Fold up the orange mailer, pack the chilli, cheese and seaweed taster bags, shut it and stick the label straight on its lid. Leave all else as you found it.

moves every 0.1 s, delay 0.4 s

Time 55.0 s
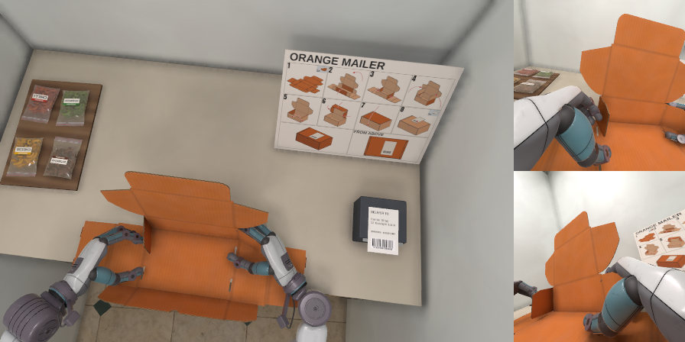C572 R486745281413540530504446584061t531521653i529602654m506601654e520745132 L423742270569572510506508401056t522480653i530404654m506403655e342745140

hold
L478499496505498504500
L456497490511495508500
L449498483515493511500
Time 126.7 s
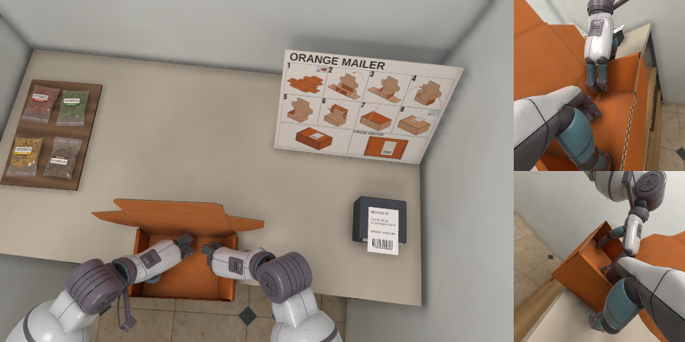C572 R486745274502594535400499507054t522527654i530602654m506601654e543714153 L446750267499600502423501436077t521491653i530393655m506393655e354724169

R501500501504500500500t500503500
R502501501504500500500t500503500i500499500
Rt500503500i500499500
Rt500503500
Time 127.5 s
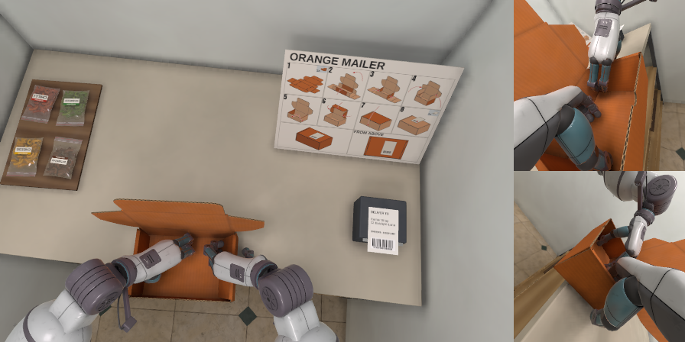C572 R487745275502588547400499507048t521534653i530604654m506601654e546718147 L446750267499600502423501436077t520491653i530393655m506393655e354724169

hold
Rt500503500
Rt500503500i500499500
hold
Rt499503500
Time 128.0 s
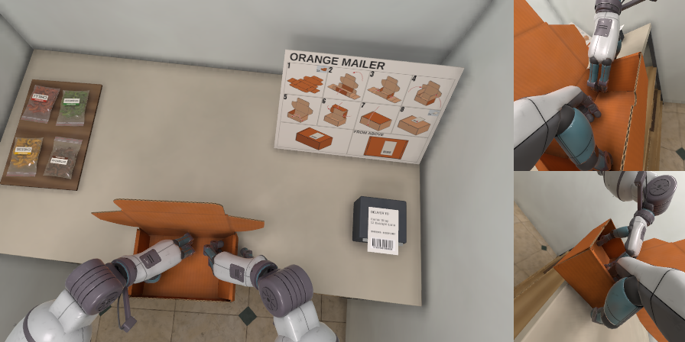C572 R487744275502588547400499507044t522538653i530604654m506602654e546718147 L446750267499600502423501436077t520491653i530394655m506393655e354724169

Ri500499500
R501502502500500502500t500503500
R502501502500500504500t500503500
R502501501500500505500t500503500i500499500
R502501501500500505500t500503500
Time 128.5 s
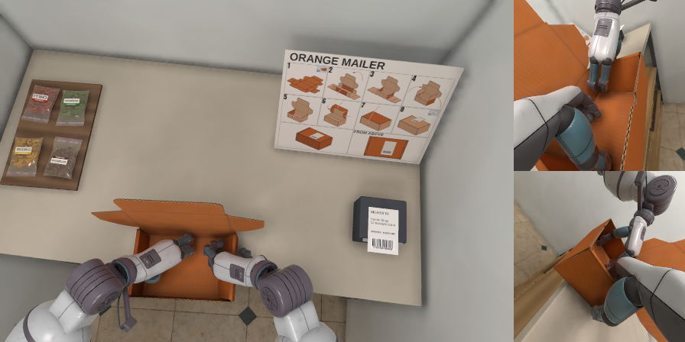C572 R487744275502588547400499507041t522542653i530604654m506602654e546718147 L446750267499600502423501436077t521491653i530393655m506393655e354724169

R502501501500500505500t500503500
R501501502500500505500t500503500
R501501502500501504500t500503500
Rt500501499i500498500m500499500
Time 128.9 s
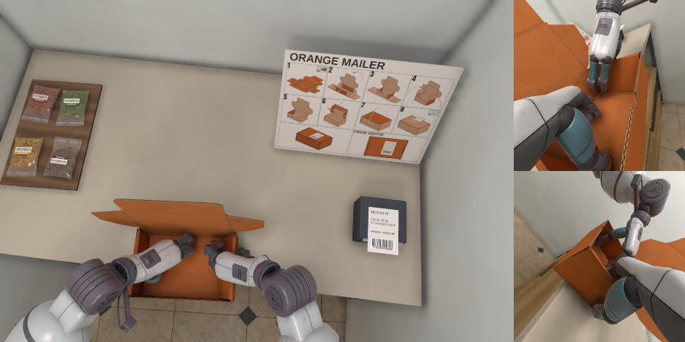C572 R487744275498588547400494507038t521545654i530605654m506602654e546719146 L446750267499600502423501436077t521491653i530394655m506393655e354724169

Rt501512495i500490500m500494499
Rt502524489i500481498m500490498
Rt503529487i499478498m500488498
Ri499485498m500493499
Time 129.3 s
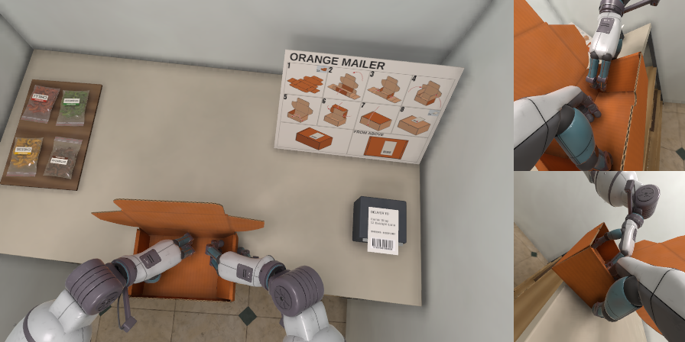C572 R487744275492588547401487507035t522548654i530605654m506602654e545720145 L446750267499600502423501436077t521491653i530394655m506393655e354724169

Rt504527488i500485498m500493499
Rm500493499
Rt504527488i500485498
hold
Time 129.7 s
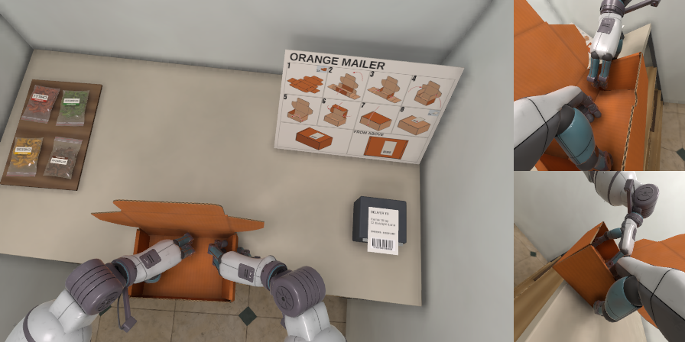C572 R488744275492588547401487508022t522553651i530596654m506596653e546720145 L446750267499600502423501436077t520492653i529394655m506394654e354724169

Ri499485497
hold
hold
hold
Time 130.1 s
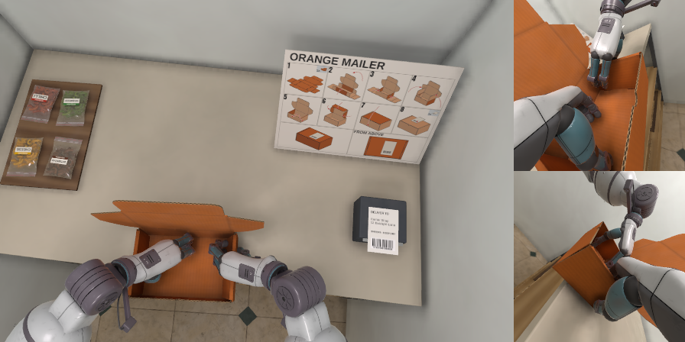C572 R488744275492588547401487508021t522554652i530595654m506595654e546720145 L446750267499600502423501436077t520492653i529394655m506394654e354724169

hold
hold
hold
hold
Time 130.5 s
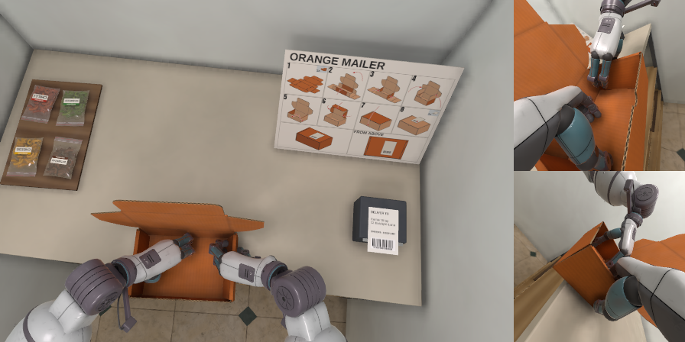C572 R488744275492588547401487508020t522554652i529594654m506594654e546720145 L446750267499600502423501436077t520492653i529394655m506394654e354724169

hold
hold
hold
hold
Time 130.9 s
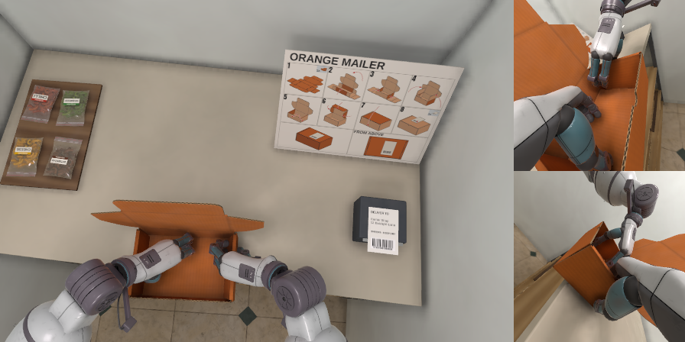C572 R488744275492588547401487508018t522554652i529593654m506594654e546720145 L446750267499600502423501436077t520492653i529394655m506394654e354724169

hold
hold
hold
Rt503525488m500494498
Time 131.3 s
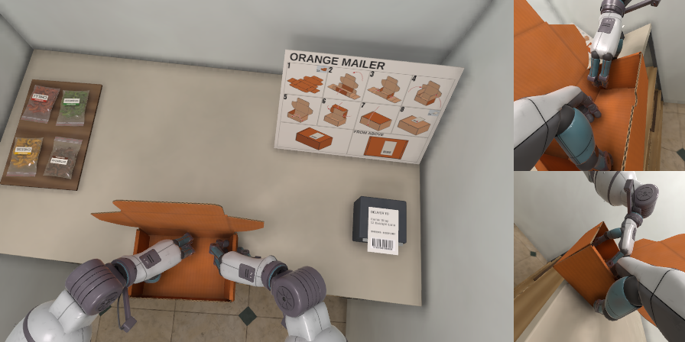C572 R488744275492588547401487508018t522555652i529593654m506593653e546720145 L446750267499600502423501436077t520492653i529394655m506394654e354724169

hold
hold
hold
hold
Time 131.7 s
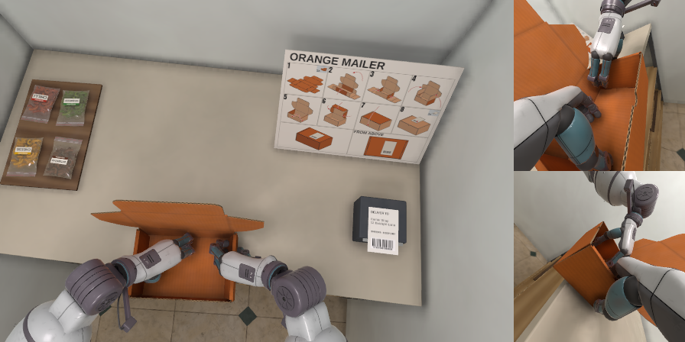C572 R488744275492588547401487508018t522555651i529592654m506593653e546720145 L446750267499600502423501436077t520492653i529394655m506394654e354724169

Ri500489498
hold
hold
Rt502524489
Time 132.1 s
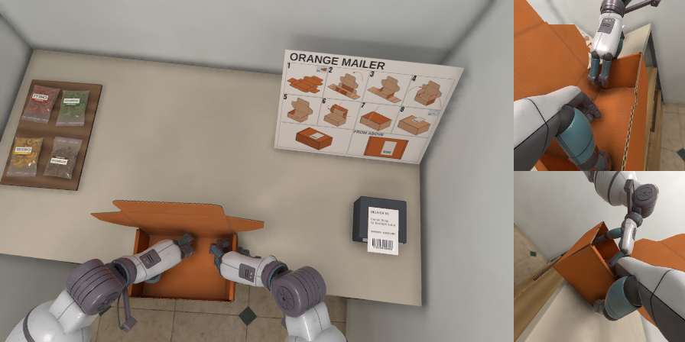C572 R488744275492588547401487508017t522555651i529592654m506592653e546720145 L446750267499600502423501436077t520492653i529394655m506394654e354724169

hold
hold
hold
hold
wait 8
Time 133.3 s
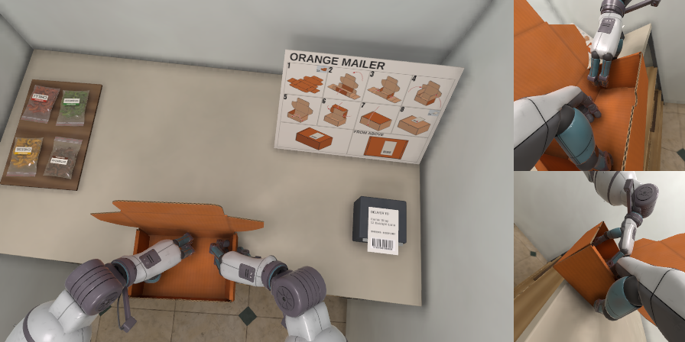C572 R488744275492588547401487508016t522555651i529591654m506592653e546720145 L446750267499600503424501436077t521492653i529394655m506394654e354724169

hold
hold
Rt502523489
hold
Rt502525489i500487497m501493498
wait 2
